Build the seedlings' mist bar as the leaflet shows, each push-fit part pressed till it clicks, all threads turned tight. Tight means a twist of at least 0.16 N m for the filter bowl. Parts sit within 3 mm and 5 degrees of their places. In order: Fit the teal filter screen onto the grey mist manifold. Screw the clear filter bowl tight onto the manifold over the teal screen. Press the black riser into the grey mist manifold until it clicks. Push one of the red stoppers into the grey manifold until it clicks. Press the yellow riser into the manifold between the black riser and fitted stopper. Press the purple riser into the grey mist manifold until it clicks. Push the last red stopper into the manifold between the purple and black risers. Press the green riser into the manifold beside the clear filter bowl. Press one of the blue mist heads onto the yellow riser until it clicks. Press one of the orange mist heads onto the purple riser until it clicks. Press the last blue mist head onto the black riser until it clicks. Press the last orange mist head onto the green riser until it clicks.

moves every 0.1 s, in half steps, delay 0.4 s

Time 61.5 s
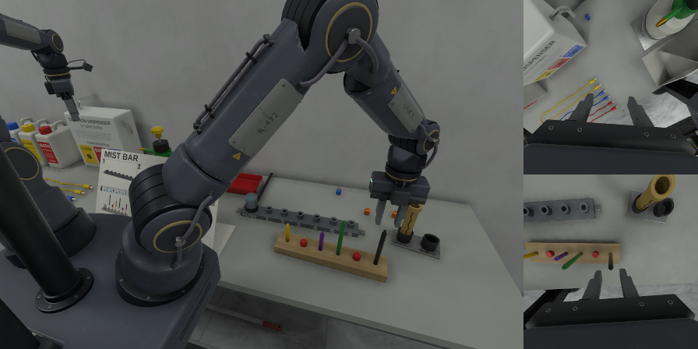C531 R574611370500600500596500473032e521503341 L338572470500600500554499416063e339491395

R497554497
R497532497
R497514499
hold
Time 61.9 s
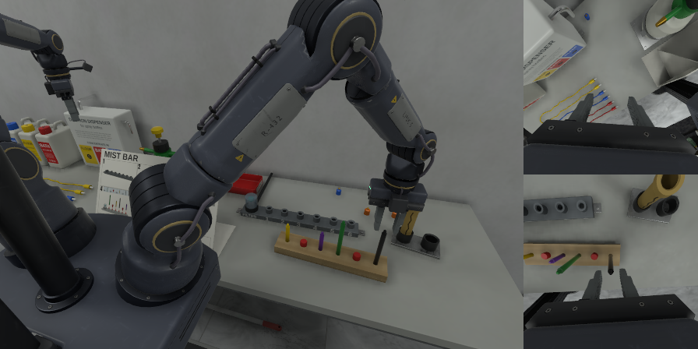C531 R575617370500600500596500473032e523506343 L338572469500600499554499416063e339491394

hold
R499498498502500499468
hold
R499498498500500500500
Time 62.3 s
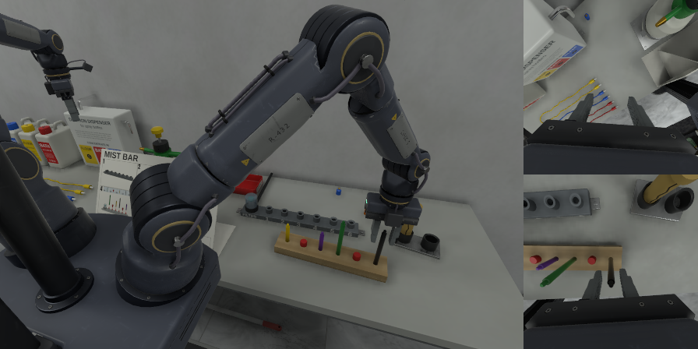C531 R574626370500600500596500473032e527510345 L338572469500600500554499416063e339491394

hold
hold
hold
hold
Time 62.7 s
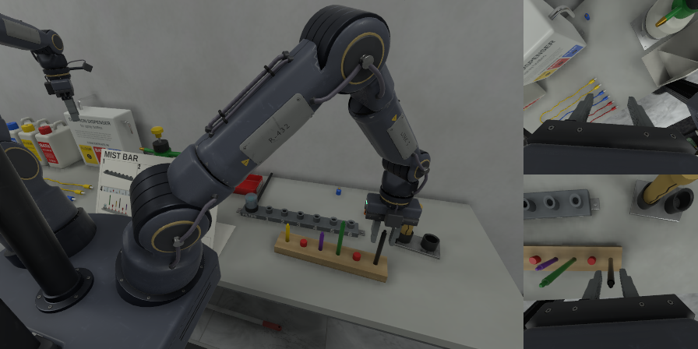C531 R574626370500600500596500473032e527510344 L338572469500600500554499416063e339491394

hold
hold
hold
hold
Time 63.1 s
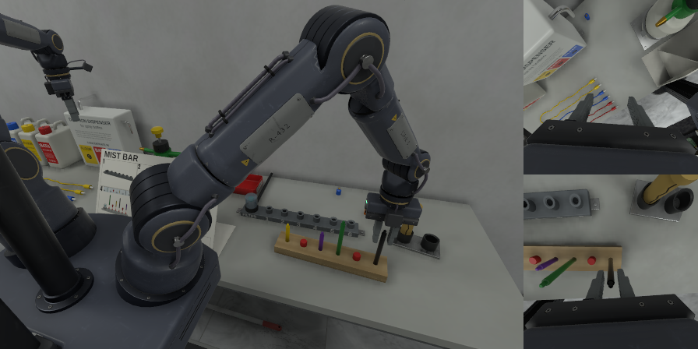C531 R575626370500600500596500473017e527510345 L338572469500600500554499416063e339491394

hold
R499472498
R496444501
R486428517
R473430536
R458448559
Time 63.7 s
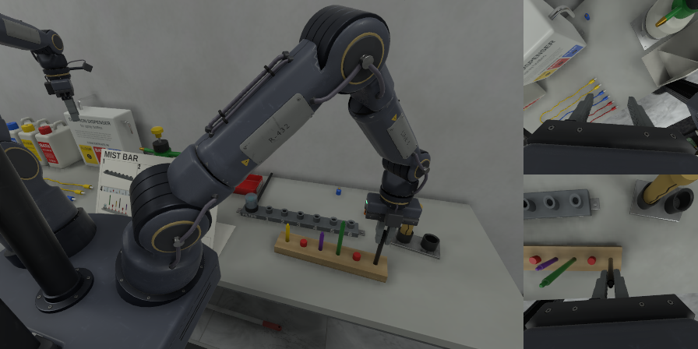C531 R574626370500600500596500473011e527510345 L338572469500600500554499416063e339491394

R445470578
R441484586
R438484589
R437486587
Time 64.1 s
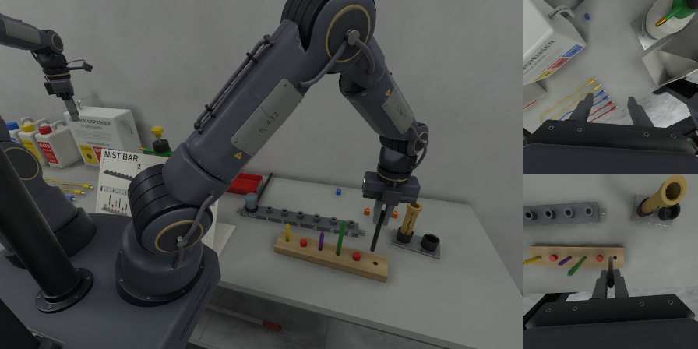C531 R571611375501600500596500473011e521503343 L338572469500600500554500416063e339491394

R439486586
R438488589
R441492586
R452512567503502501500
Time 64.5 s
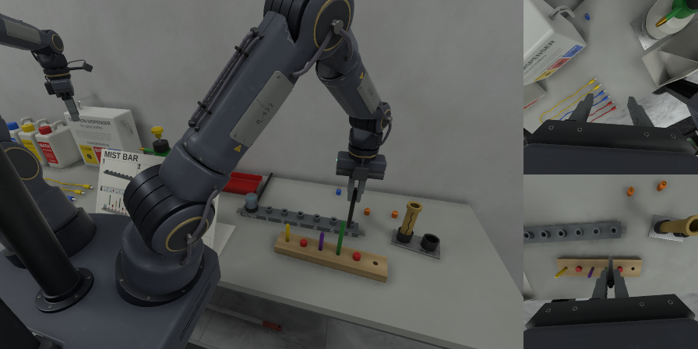C531 R559608394500600500596499473011e516500349 L338572469500600500554499416063e339491394

R465530549
R482536524
R492528509
R499518498 L499498498
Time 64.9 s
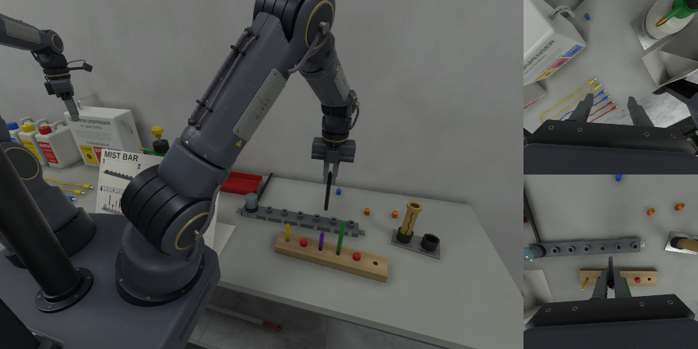C531 R546606412500600500596500473011e512500357 L338572469500600500554499416063e339491394

R499508498
R499502498
hold
hold
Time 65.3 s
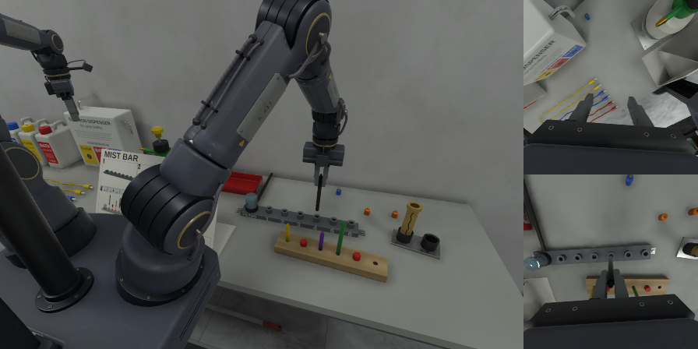C531 R543613417500600501596500472011e513504363 L338572469500600499554499416063e339491394

R501508497497500499500
R502518499
R500522500
R501522497
R501522496
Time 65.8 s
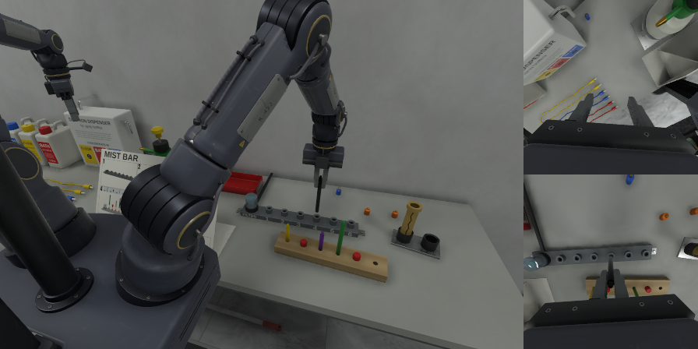C531 R543614417500600501596500472011e513504364 L338572470500600500554499416063e339491394

R499524498
R499526498
R499524498
R499524498
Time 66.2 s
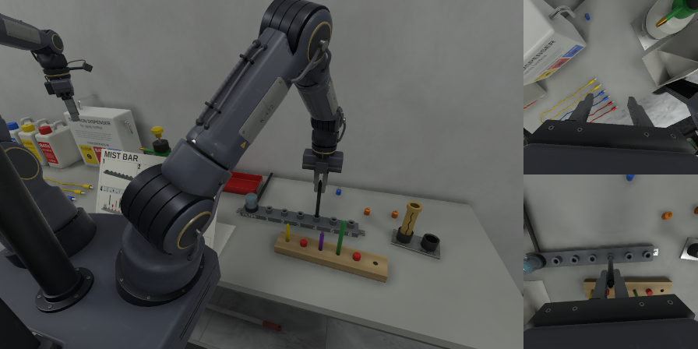C531 R543619417500600499596500472011e514507366 L338572470500600499554499416063e339491394

R499528498
R499530498
hold
hold
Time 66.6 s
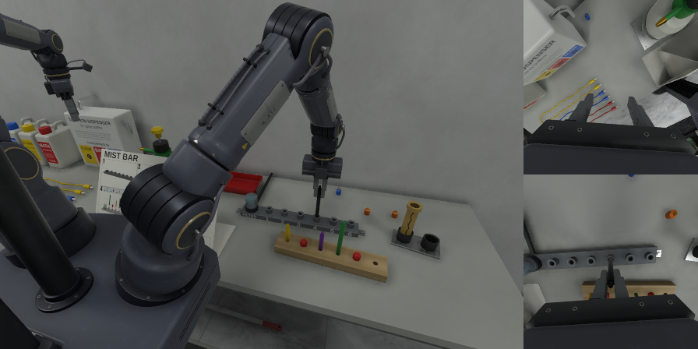C531 R543623417500600500596500472011e515509368 L338572469500600500554499416063e339491394

R499512498
R499498498
R499494498
hold
hold
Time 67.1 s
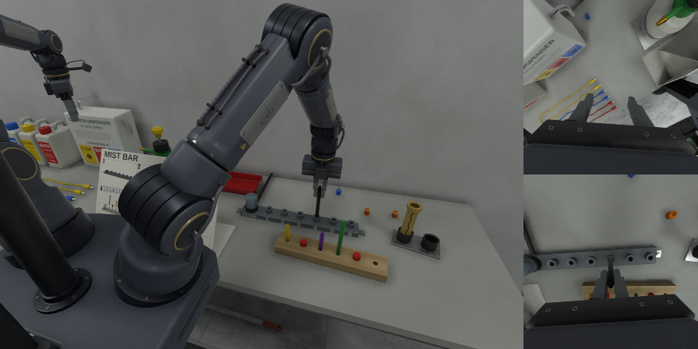C531 R543623417501600500596499472011e515509369 L337572469500600500554499416063e339491395

hold
R499496498498500501521
R499498498
hold
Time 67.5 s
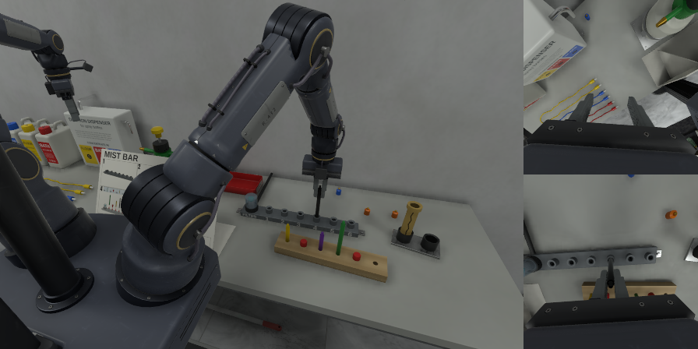C531 R543623417500600500596500472011e515509368 L338572470500600499554499416063e339491394

hold
hold
R499500498500500500500
hold
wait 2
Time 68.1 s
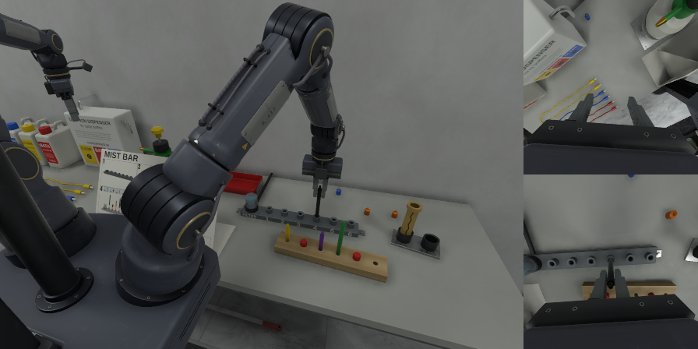C531 R543623417500600500596500472021e515509368 L338572470500600500554499416063e339491394

hold
hold
hold
R501500497
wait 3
R499470498
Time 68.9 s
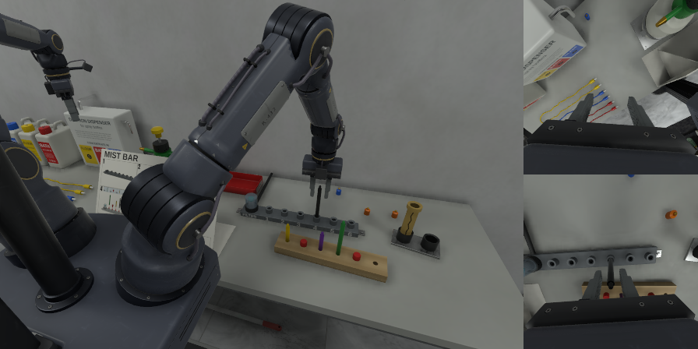C531 R543623417500600500596500472032e515509368 L338572470500600499554499416063e339491394

R496442495500498500509
R490426482500490500500
R480434464500482500500
R471474446500472500500
R465514434500466500500
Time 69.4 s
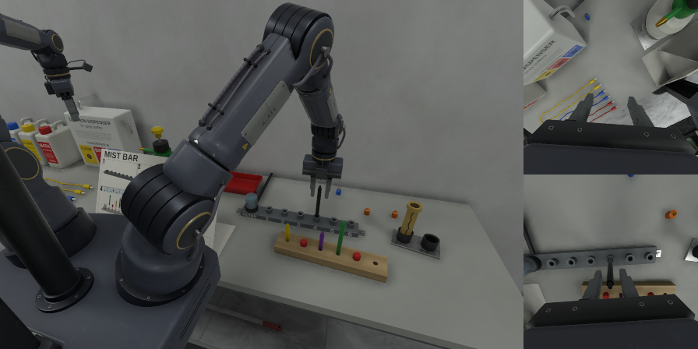C531 R543621417500600500596500472032e515508367 L338572470500600499554499416063e339491394

R463546430500464500500
R464558432500464500500
R463566430498464501500
R465568434498466501500
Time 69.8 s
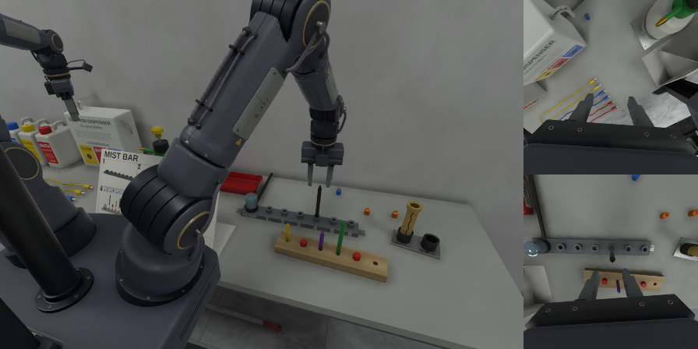C531 R541609412501600500598499481041e511500358 L338572469500600499554499416063e339491394

R474570450500474500500
R482568468501482502500
R491550484
R498532492500498500500
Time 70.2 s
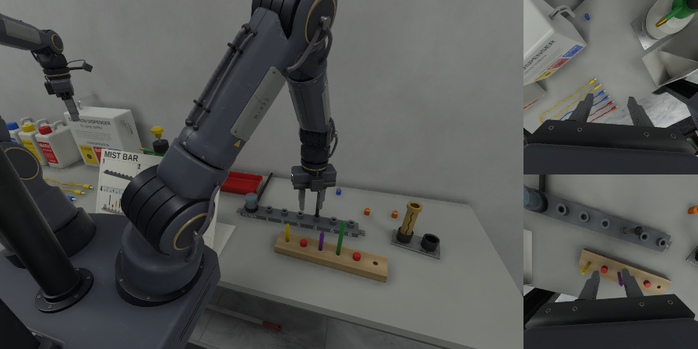C531 R532621396500600500599500511041e512499354 L338572470500600499554499416063e339491394

R499518498
R500508500
hold
hold
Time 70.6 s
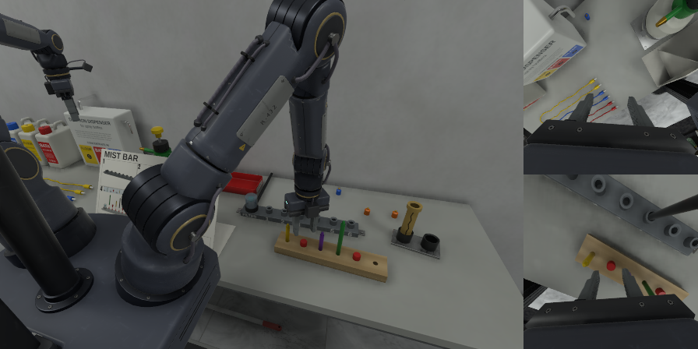C531 R528635388499600500597501525041e517505358 L338572470500600499554499416063e339491394

hold
R499516498
R502532499502500499500
R502536499
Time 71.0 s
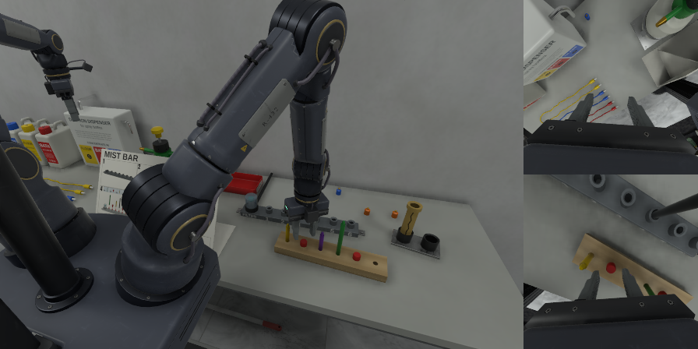C531 R528637388500600500597500525041e518506360 L338572470500600500554499416063e339491394

R501528497
R499520496
R499514498
R499508498
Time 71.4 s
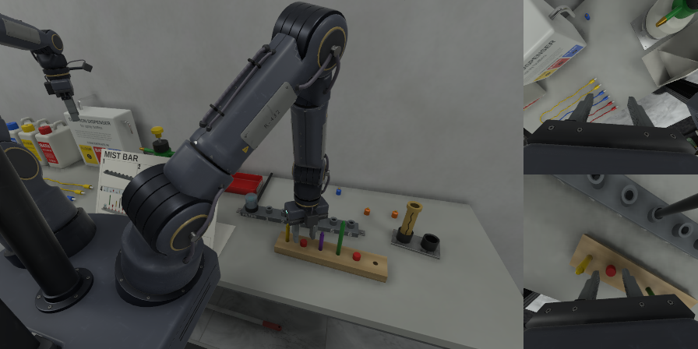C531 R528642388500600500597500525041e519509362 L338572470500600500554499416063e339491394

hold
hold
R499498498500500500460
hold
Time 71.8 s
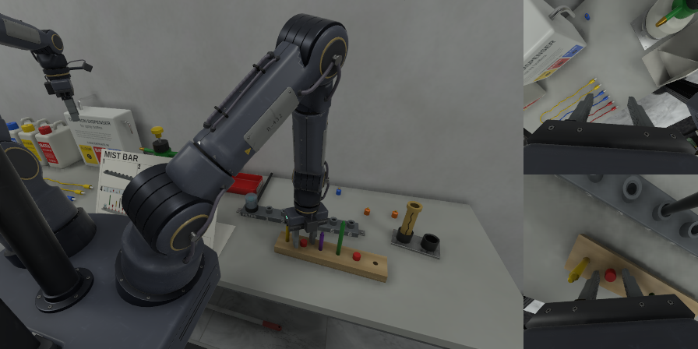C531 R528646388500600500597500525041e520512365 L338572470500600500554499416063e339491394

hold
hold
hold
hold
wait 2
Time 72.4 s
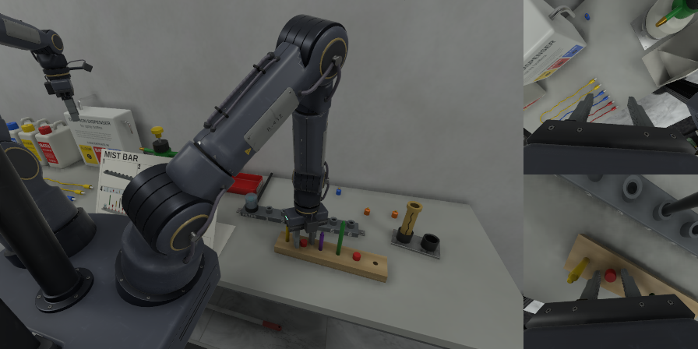C531 R528646388500600500597500525030e521513366 L338572470500600500554499416063e339491394

R500472500
R498442501
R495418506500506500500
R493412517500514500500
R486424542500524500500
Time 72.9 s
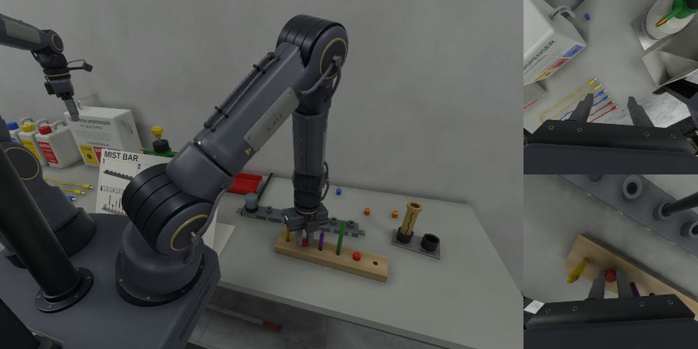C531 R528646388500600500597500525019e521513366 L338572470500600499554499416063e339491394

R479444565500532500500
R474472584498536501500
R469492596500538500500
R468504600500538500500
